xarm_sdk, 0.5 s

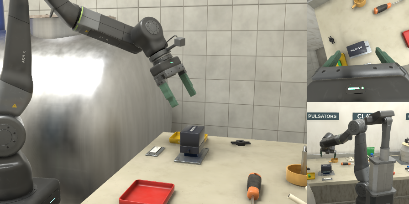R 556 165 187, 51 -8 -86, -36 -92 -13, 110. Camera 661 -903 367, -18 97 -18, 98 18 0
arm.set_servo_cartesian([556.0, 165.3, 186.8, -171.5, -29.9, -25.7])
arm.set_gripper_position(850)

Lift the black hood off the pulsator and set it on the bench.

arm.set_servo_cartesian([566.0, 181.2, 187.4, -180.0, -33.7, -7.7])
